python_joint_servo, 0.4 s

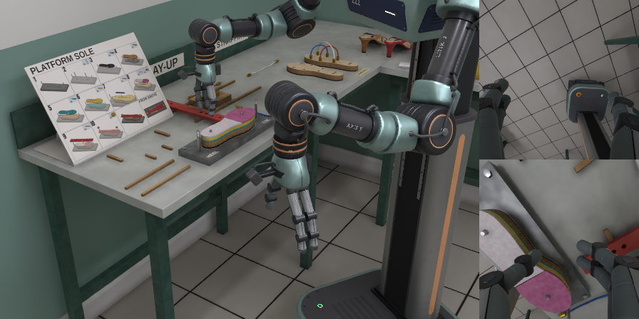R joints -5 41 103 40 -95 99, 397 -424 890, -1 -1 -100, -1 -100 1, 46, tips 0 -32 145, 12 31 147, -12 31 146. L joints 25 16 90 16 -115 90, 528 334 972, 0 0 -100, 0 -100 0, 126, tips 0 75 145, 12 -74 147, -12 -74 147. Torso joints 816. Base. Camera 969 1124 1584, -35 -81 -47, -91 41 -2
right.servo_j([-0.083, 0.710, 1.794, 0.697, -1.663, 1.727])
right.gripper.move(0.046)
right.move_thumb(0.000, -0.032, 0.145)
right.move_index(0.012, 0.031, 0.147)
right.move_middle(-0.012, 0.031, 0.146)
left.servo_j([0.437, 0.279, 1.571, 0.280, -2.008, 1.572])
left.gripper.move(0.126)
left.move_thumb(0.000, 0.075, 0.145)
left.move_index(0.012, -0.074, 0.147)
left.move_middle(-0.012, -0.074, 0.147)
torso.move(0.816)
base.move(0.000, 0.000, 0.000)

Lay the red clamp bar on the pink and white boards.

right.servo_j([-0.056, 0.948, 1.481, 0.942, -1.465, 2.173])
left.servo_j([0.438, 0.278, 1.571, 0.279, -2.009, 1.572])
